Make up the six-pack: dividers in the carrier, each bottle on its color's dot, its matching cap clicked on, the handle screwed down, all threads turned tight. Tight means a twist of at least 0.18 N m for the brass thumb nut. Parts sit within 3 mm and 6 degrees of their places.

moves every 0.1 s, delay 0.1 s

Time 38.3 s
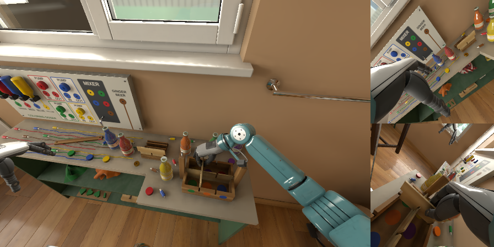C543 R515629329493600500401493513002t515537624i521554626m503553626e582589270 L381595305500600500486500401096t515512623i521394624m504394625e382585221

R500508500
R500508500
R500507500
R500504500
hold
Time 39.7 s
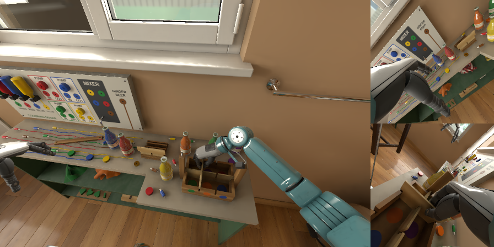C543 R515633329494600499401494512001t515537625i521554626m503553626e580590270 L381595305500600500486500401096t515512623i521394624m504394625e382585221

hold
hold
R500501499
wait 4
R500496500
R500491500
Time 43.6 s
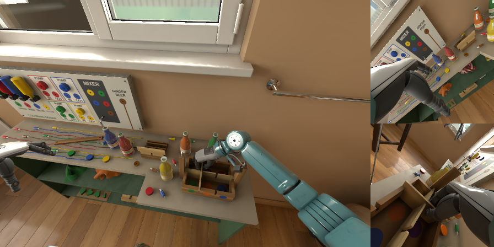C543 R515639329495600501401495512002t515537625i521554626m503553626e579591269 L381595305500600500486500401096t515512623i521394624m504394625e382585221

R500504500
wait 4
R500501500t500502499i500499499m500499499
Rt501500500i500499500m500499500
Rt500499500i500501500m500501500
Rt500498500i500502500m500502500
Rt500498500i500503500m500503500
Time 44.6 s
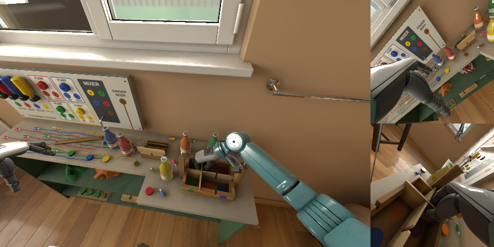C543 R515640329495600501401495512004t515536625i521555626m503554626e579591269 L381595305500600500486500401096t515512623i521394624m504394625e382585221

Rt500497500i500503500m500503500
Rt500496500i500506500m500507500
Rt500498500i500504500
Rm501504500
Rm501501500
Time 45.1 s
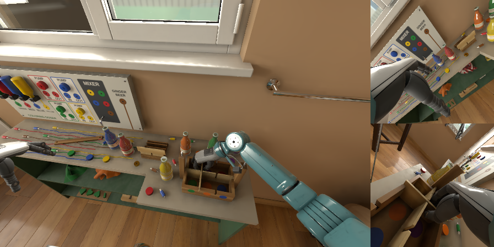C543 R515640329495600501401495512014t515532625i521561626m503561626e579591269 L381595305500600500486500401096t515512623i521394624m504394625e382585221

hold
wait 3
R500490500 L507497505t500495501i500505501m500506500
R501478500500501500500 L515495511t500489501i500511501m500511500
R505467501500502500500 L525498519t500489501i500512501m500512500
R512463501499504500500 L532505524t500487500i500512500m500512500
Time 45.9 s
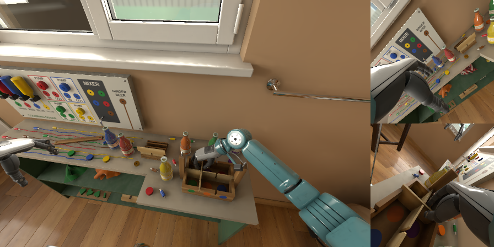C543 R515634329495600501401495513014t515532625i521561626m504562626e580590269 L385594308500600500486500401087t515504624i521403626m504402625e381584223

R525464502499509499500 L537511528t500488500i500511500m500512500
R538470502499514499500 L541514530t500488500i500511500m500512500
R548479503499517499500 L543516531501501500500t500488500i500511500m500512500
R552486503499519499500 L543517532t500489500i500511500m500512500
R553491503499519499500 L541518532t500490500i500512500m500512500
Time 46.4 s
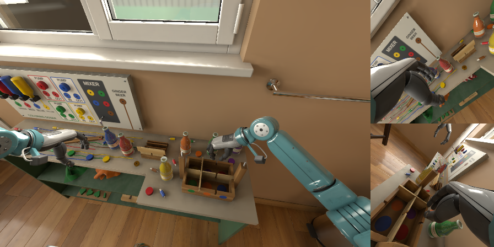C543 R532619330497600501406497534014t515532625i521561626m504562626e592586266 L405601322499600500485500401051t515486625i521421626m504421625e377583236

R552494503499519499500 L541519531t500491500i500513500m500512500e510508539
R552498503499519499500 L542520531500501499500t500491500i500513500m500512500e519515539
R553500503499519499500 L542520531t500490500i500507500m500505500
R552504503499519499500 L542521531t500491500i500504500m500505500
R550509503499518499500 L541522531t501491498i500508498m500504499
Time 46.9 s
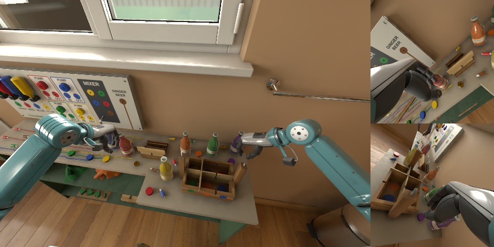C543 R560617332499600500423499564014t515532625i521561626m504562626e606583255 L427611338500600499484499401020t515472625i521437626m504436626e384587256

R542515503500515499500 L540523530t500499500i500501500m500502500
R533520502500512499500 L539524529501501500500t500495499i500504499m500502499
R521521501500508499500 L534525525t499501500i500497500m500500501
R511519500 L527524520t499501500i500498500m500500501
R503511500 L517522512m500499500
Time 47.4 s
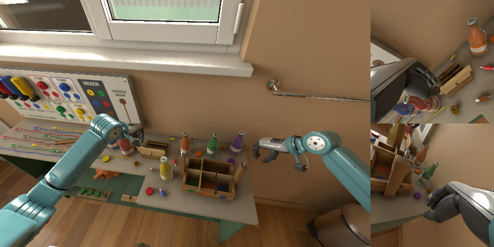C543 R577626333500600500439500579014t515532625i521561626m504562626e611582247 L446623353500600499484499401011t515466624i521441625m504439625e401595271

R500505500 L508519506
L502511502
hold
hold
hold
hold
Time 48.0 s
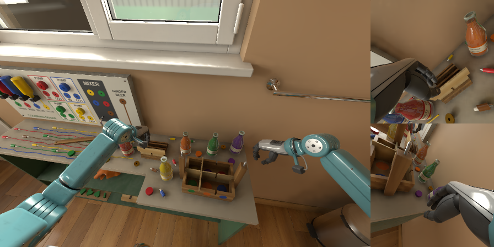C543 R578628333500600500439500579014t515532625i521561626m504562626e611583246 L449629355500600500484500401014t515468624i521439625m504438625e406597272

hold
L500501500
L500503500
L500510500
L500516500
L500519499
L500519500
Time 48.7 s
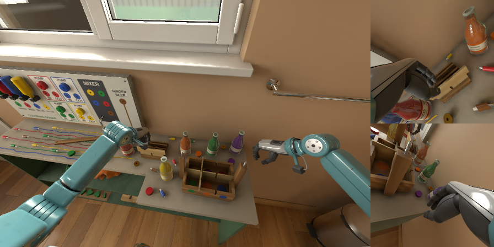C543 R578628333500600500439500579014t515532625i521561626m504562626e611583246 L449633355500600500484500401014t515468624i521439625m504438625e407598271

L500518500
L500514500
L500507500
L500502500
hold
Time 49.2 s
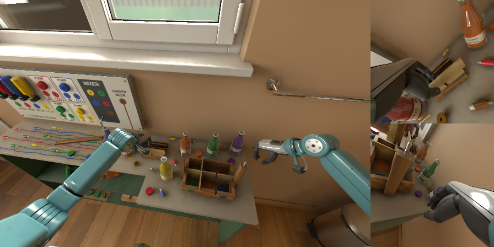C543 R578628333500600500439500579014t515532625i521561626m504562626e611583246 L449641355500600500484500401014t515468624i521439625m504438625e408599269

Lt500496500i500504500m500505500
hold
Lt500496500i500505500m500505500
Lt500497500i500505500m500505500
Lt500497500i500505500m500505500
Lt500497500i500505500m500505500
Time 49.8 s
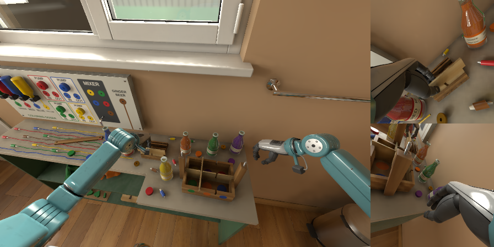C543 R578628333500600500439500579014t515532625i521561626m504562626e611583246 L449641355500600500484500401004t515464624i521444625m504444625e408599269

Li500501499m500500499
Lt501496499i500501499
hold
Lt501495498i500504499m500503499
hold
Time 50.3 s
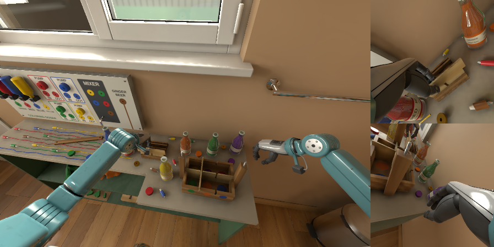C543 R578628333500600500439500579014t515532625i521561626m504562626e611583246 L449641355500600500484500401003t515463624i521446625m504445625e408599269

hold
L500490500
L501478500
L501466500500501500500
L501459499
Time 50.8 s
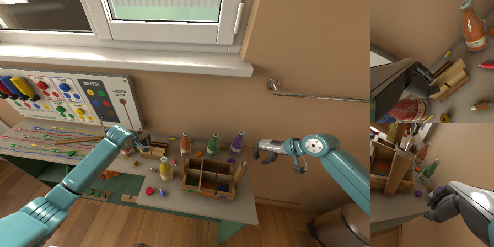C543 R578628333500600500439500579014t515532625i521561626m504562626e611583246 L449635355500600500483500401002t515463624i522447626m504446625e407598270

L503452497500502500500
L505448494500503500500
L509447490500506500500
L513448486499508500500
L518453481499511500500
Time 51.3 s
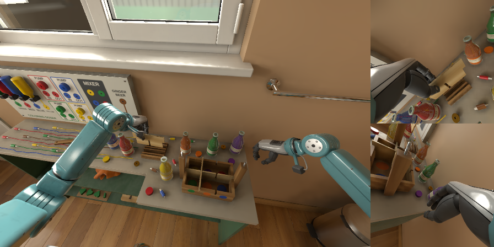C543 R578628333500600500439500579014t515532625i521561626m504562626e611583246 L452609352500600501477501403002t515463624i522447626m504447625e405593276

L523458476500514500500
L528467471500517500500
L531475469499519500500
L532484468499519500500
L532489469499519500500
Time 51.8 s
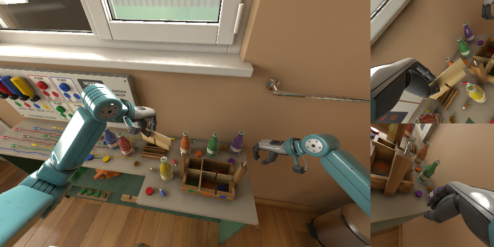C543 R578628333500600500439500579014t515532625i521561626m504562626e611583246 L465591338500600501451500413002t515463624i522447626m504447625e407589284

L532493471500520500500e509498508
L533493474500520500500e505492511
L533493478499519500500e509491514
L534493482499519500500
L535494485499519499500
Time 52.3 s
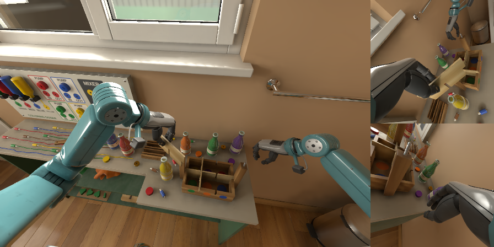C543 R578628333500600500439500579014t515532625i521561626m504562626e611583246 L482587324499600500424499435002t515463624i522447626m504447625e412586290

L535494488500519499500
L535493492500519500500
L535493496500519500500
R500500500 L536493500500519500500
L537494503500519500500t499495499m500501500
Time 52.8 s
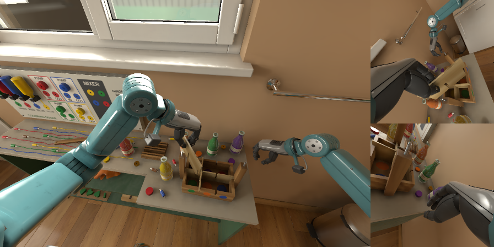C543 R578628333500600500439500579014t515532625i521561626m504562626e611583246 L500584320499600501407499464002t515463624i522447626m504447625e425583297

L538496505500520500500
L538499507500520499500e523480515
L538507508500519499500e516476515
L536516509500518500500e518482510
L532530508500516500500e521496501
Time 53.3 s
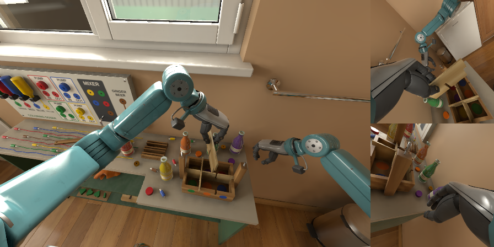C543 R578628333500600500439500579014t515532625i521561626m504562626e611583246 L520585323499600501400499499002t515463624i522447626m504446626e438574304

L527542506500513500500
L519550504500510499500
L512551503500507499500
L506548502
L504541501501501500500
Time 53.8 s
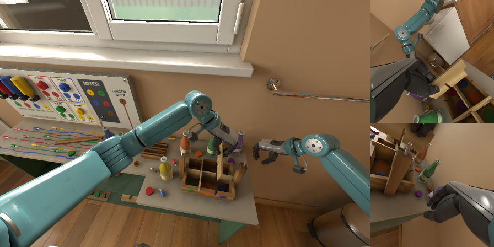C543 R578628333500600500439500579014t515532625i521561626m504562626e611583246 L531607326499600500402499518002t515463624i522447626m504446626e447576302

L502532500
L501523500
L500513500
hold
hold
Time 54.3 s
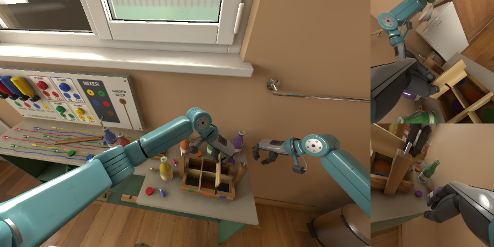C543 R578628333500600500439500579014t515532625i521561626m504562626e611583246 L532620326499600501402499518002t515463624i522447626m504446626e448582298

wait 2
L499499500499500498500
L499499501499499497500t501495499i499503499m500503499
L499500501498498496500
L500500501499499496500
hold
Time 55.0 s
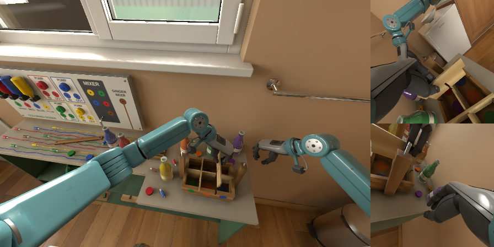C543 R578628333500600500439500579014t515532625i521561626m504562626e611583246 L531620326503600499401504517002t515463625i521446626m504447626e447583298

hold
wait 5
L500500500499501501500
L500500500499503501500
L501500500499504501500
L501500500499504501500
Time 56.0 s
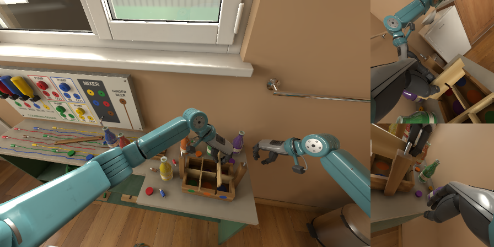C543 R578628333500600500439500579014t515532625i521561626m504562626e611583246 L531620326504600499402504519002t515463625i521446626m504447626e447583298

hold
L500500500500501501500
hold
hold
hold
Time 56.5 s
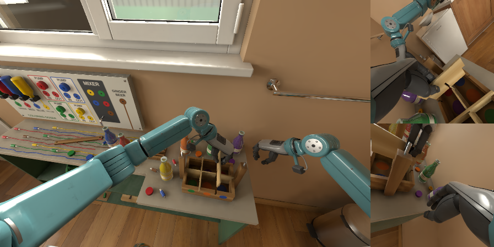C543 R578628333500600500439500579014t515532625i521561626m504562626e611583246 L532620326502600498403503522002t515463625i521446626m504447626e448581299

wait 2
L500502499
L500504499500501499500
L500507500
L500508500
L500508500
L500507500
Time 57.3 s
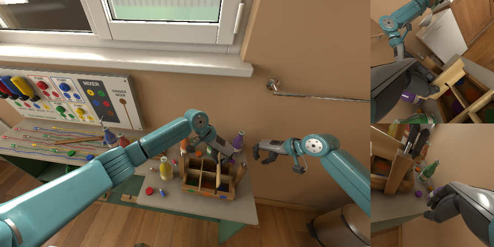C543 R578628333500600500439500579014t515532625i521561626m504562626e611583246 L532622326503600498403504523002t515463625i521446626m504447626e448582298

L500505500
hold
hold
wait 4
L500501500501500501500
L500503501
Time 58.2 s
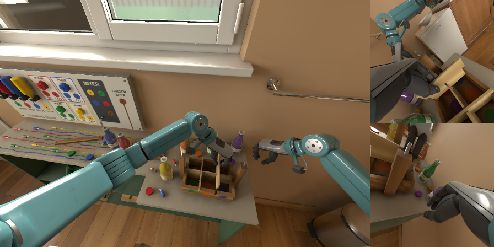C543 R578628333500600500439500579014t515532625i521561626m504562626e611583246 L532624326503600498403504523002t515463625i521446626m504447626e448583297

L500506501
L500508500
L500508499
L500506500
L500504500
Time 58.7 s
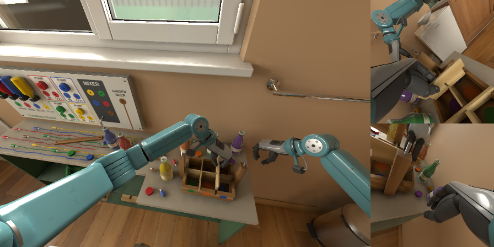C543 R578628333500600500439500579014t515532625i521561626m504562626e611583246 L532627326502600499403503523002t515463625i521446626m504447626e449584297

hold
Lt499495498m500501499
hold
hold
hold
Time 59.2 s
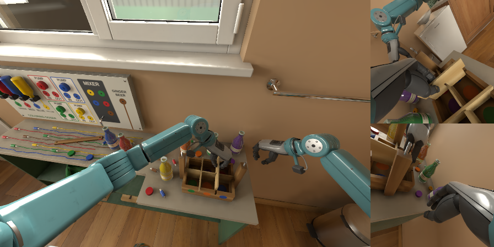C543 R578628333500600500439500579014t515532625i521561626m504562626e611583246 L532628326502600499403502523002t515463624i521446626m504446625e449584296

hold
hold
L500502500
L500504500499500500500
L500506500
L500507500
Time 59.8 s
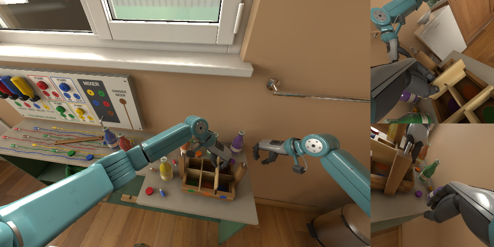C543 R578628333500600500439500579014t515532625i521561626m504562626e611583246 L532629326502600498403503523002t514463624i521446626m504446625e449584296

L500508500
L500508500
hold
hold
hold
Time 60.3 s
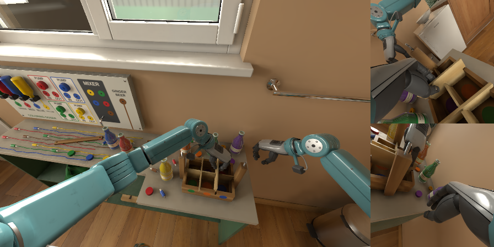C543 R578628333500600500439500579014t515532625i521561626m504562626e611583246 L532633326502600498403503523002t514463624i521446626m504446625e450585295

hold
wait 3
L500500501499498499500
L500500501498496498500
hold
hold
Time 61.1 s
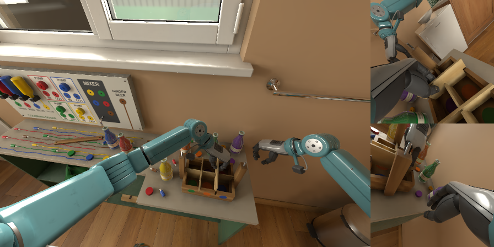C543 R578628333500600500439500579014t515532625i521561626m504562626e611583246 L532633326504600496402504521002t514463624i521446626m504446625e449585295

L500500500
hold
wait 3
L500502500
L500503499
L500505499500499500500
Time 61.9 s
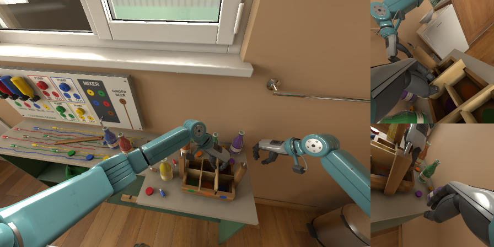C543 R578628333500600500439500579014t515532625i521561626m504562626e611583246 L532633326504600496402505520002t514463624i521446626m504446625e449586295

L500506500
L499507500
L500505500
L500503500
hold
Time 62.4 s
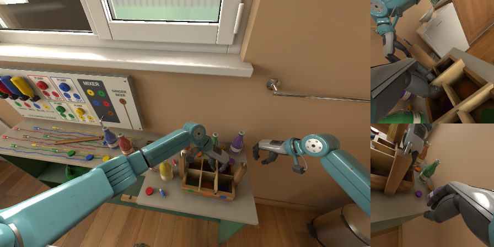C543 R578628333500600500439500579014t515532625i521561626m504562626e611583246 L532636326504600496402505519002t514463624i521446626m504446625e449587294

hold
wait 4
L500501500
L500503500500501499500
L500506500
L500507500
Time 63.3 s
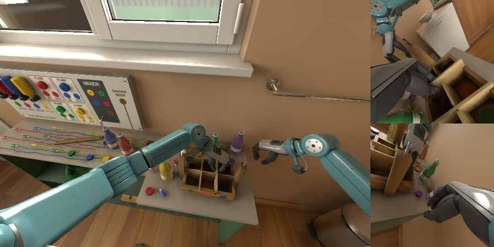C543 R578628333500600500439500579014t515532625i521561626m504562626e611583246 L532637326505600496402505519002t514463624i521446626m504446625e449587294

L500507500
L500506500
hold
hold
hold
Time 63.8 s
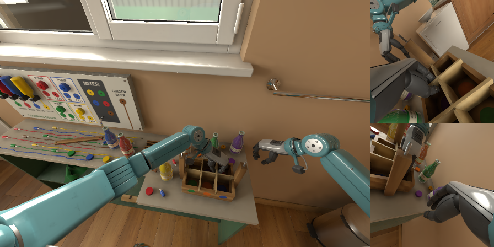C543 R578628333500600500439500579014t515532625i521561626m504562626e611583246 L532640326505600496402506520002t514463624i521446626m504446625e450587293

Lt501495499
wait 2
L500501500t500497499i500502499m500501500
Lt499500500i500501500m500501500
Lt500501500i500499500m500499500
Lt500502500i500498500m500498500
Lt500502500i500497500m500497500
Lt500503500i500497500m500497500
Lt500503500i500494500m500495500
hold
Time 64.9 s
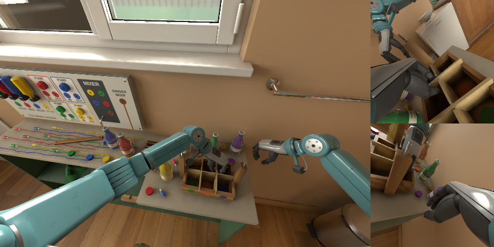C543 R578628333500600500439500579014t515532625i521561626m504562626e611583246 L532640326505600496402506520008t514466625i521443626m504443626e450587293

Lt501501500i500497500
hold
hold
Lm501500500
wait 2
R492495505500501500500t500496500i500505500m500504500 L500489500
R483490510t500490500i500510500m500510500 L499477500500499500500
